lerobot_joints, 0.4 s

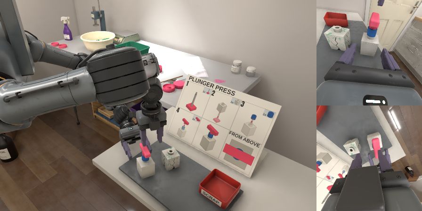R joints 115 33 -120 111 -67 14 -103, 458 -171 168, 0 0 -100, -100 3 0, 50. L joints 55 32 -97 96 -3 12 -128, 427 -114 65, 9 -96 -26, -100 -9 0, 74. Torso joints 536. Base. Camera 246 -804 741, 30 79 -54, 94 -35 0
{"right_j1.pos": 114.9, "right_j2.pos": 32.5, "right_j3.pos": -120.4, "right_j4.pos": 110.6, "right_j5.pos": -67.3, "right_j6.pos": 13.9, "right_j7.pos": -103.0, "right_grip.pos": 53, "left_j1.pos": 55.2, "left_j2.pos": 31.5, "left_j3.pos": -97.0, "left_j4.pos": 96.3, "left_j5.pos": -2.8, "left_j6.pos": 12.2, "left_j7.pos": -128.1, "left_grip.pos": 79, "t1.pos": 536.1, "forward.pos": 0.0, "left.pos": 0.0, "turn_left.pos": 0.0}

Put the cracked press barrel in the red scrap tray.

{"right_j1.pos": 109.6, "right_j2.pos": 24.8, "right_j3.pos": -123.3, "right_j4.pos": 91.7, "right_j5.pos": -64.5, "right_j6.pos": 16.9, "right_j7.pos": -118.5, "right_grip.pos": 83, "left_j1.pos": 58.3, "left_j2.pos": 40.2, "left_j3.pos": -95.7, "left_j4.pos": 105.2, "left_j5.pos": -5.1, "left_j6.pos": 12.5, "left_j7.pos": -126.0, "left_grip.pos": 79, "t1.pos": 536.1, "forward.pos": 0.0, "left.pos": 0.1, "turn_left.pos": 0.0}
